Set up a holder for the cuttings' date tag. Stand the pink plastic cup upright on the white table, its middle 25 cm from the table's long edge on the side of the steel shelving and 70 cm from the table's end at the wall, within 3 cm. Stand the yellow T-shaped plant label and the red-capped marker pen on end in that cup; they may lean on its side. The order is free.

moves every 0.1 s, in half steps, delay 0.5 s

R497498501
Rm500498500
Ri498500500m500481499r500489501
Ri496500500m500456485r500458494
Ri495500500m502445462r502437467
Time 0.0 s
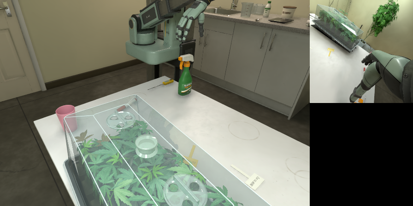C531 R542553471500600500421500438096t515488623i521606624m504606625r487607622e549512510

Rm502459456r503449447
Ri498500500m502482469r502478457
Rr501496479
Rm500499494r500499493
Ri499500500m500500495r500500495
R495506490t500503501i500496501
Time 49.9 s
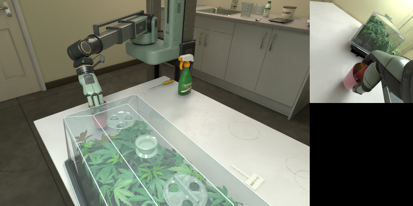C531 R450611423499600500549500413065t515507625i521587625m504587625r488582622e443561469

R653496497501458498500
R653496497499458497500
R654496497498458499500
R654496497498458499500
R653496497500458500500
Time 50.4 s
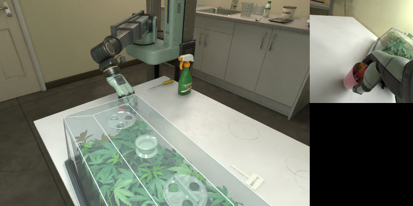C531 R479611423500600500570500429065t515507625i521587625m504587625r488582622e463561464

R653498497501458498500
R653498497501460498500
R652498499501460498500
R646498498501462498500
R626502500499466497500
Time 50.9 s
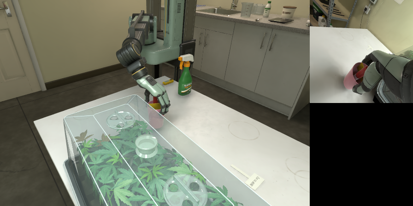C531 R508611422500600499587500451065t515507625i521587625m504587625r488582622e485561457

R603506500498472499500
R573512499498480499500
R551518500500486500500
R530526498
R515530499501494498500t500507500i499495500m500498500
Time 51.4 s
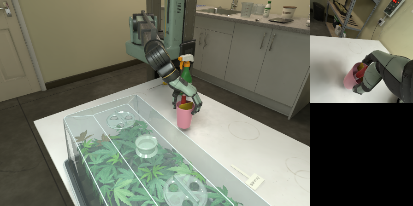C531 R537611421500600500597500475065t515507625i521587625m504587625r488582622e508561449

R504524500t500502500i500498500m500499500
Rt500499500i500501500m500501500
R497504501500500500500r500501500
Rt500499500i500501500m500501500r500502500
Rt500499500i500501500m500502500
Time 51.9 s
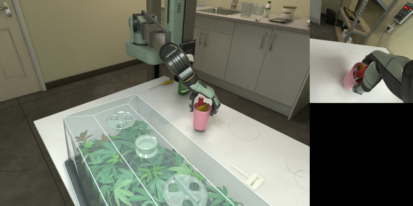C531 R550614421500600499599500487065t515507625i521587625m504587625r488582622e516563446

Rt500497500i500503500m500503500r500504500
Rt500493500i500506500m500507500r500509500
Rt500492500i500507500m500507500r500513500
hold
hold
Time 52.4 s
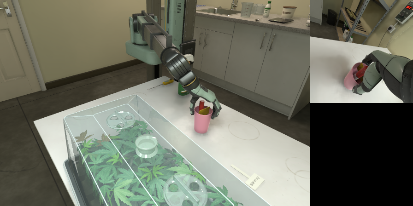C531 R551617421500600499599499488068t515505624i521589625m504588625r488584622e517566446

hold
hold
hold
R498480499
R497462501
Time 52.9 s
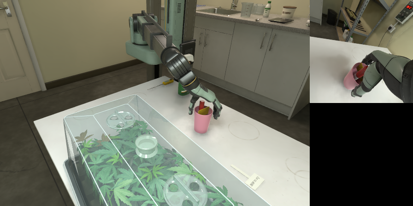C531 R550617421500600499599500488085t515497624i521597625m504596625r488597622e517566446

R497434501
R499414502
R499398502
R499390502
R497390503
R497394501
R497410501
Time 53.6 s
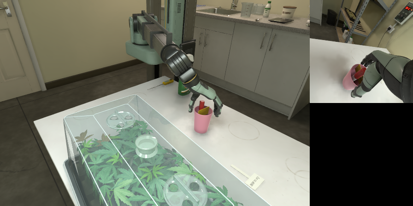C531 R550612421500600499599500488085t515497624i521597625m504596625r488598622e517560446

R497428501
R497454501
hold
hold
hold
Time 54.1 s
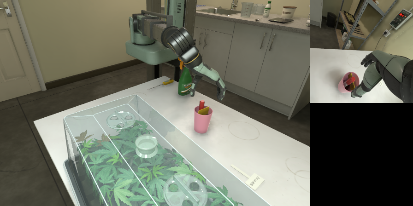C531 R551592421500600499599500488085t515497624i521597625m504596625r488598622e517543446

hold
hold
hold
hold
hold
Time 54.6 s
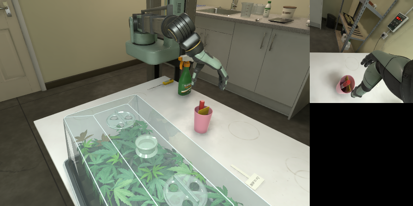C531 R551585421500600499599500488085t515497624i521597625m504596625r488598622e517538446

hold
hold
hold
hold
hold
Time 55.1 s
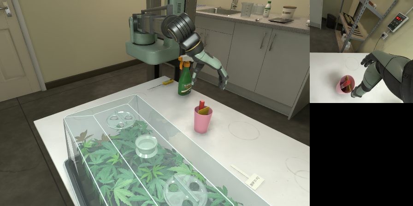C531 R551585421500600499599500488085t515497624i521597625m504596625r488598622e517538446

hold
hold
hold
hold
hold
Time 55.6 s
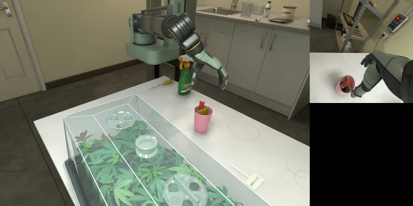C531 R551585421500600499599500488085t515497624i521597625m504596625r488598622e517538446

done
